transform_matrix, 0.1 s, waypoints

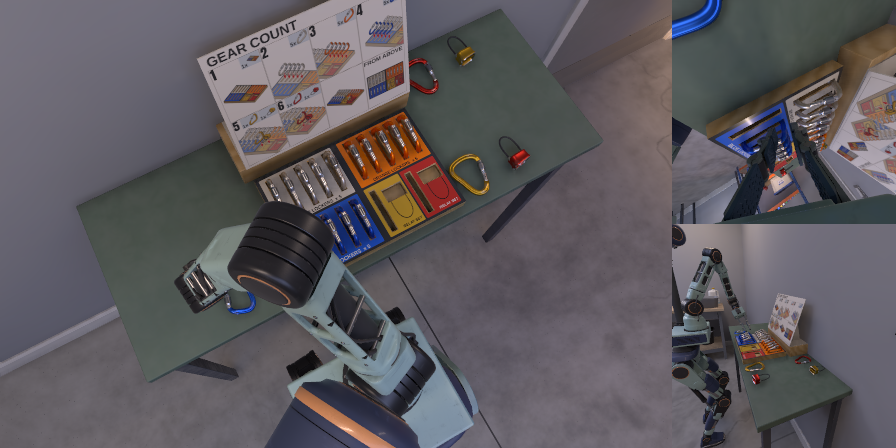R 372 26 89, 28 -65 -70, 94 4 34, 24. Base. Camera 30 93 1143, 28 -15 -95, -47 -88 0
matrix: 0.192 0.941 0.279 0.372 0.755 0.040 -0.654 0.026 -0.627 0.336 -0.703 0.089; gripper: 0.024
base: 0.000 0.000 0.000

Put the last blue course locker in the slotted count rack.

matrix: -0.399 0.891 0.219 0.358 0.712 0.451 -0.539 0.063 -0.578 -0.059 -0.814 0.086
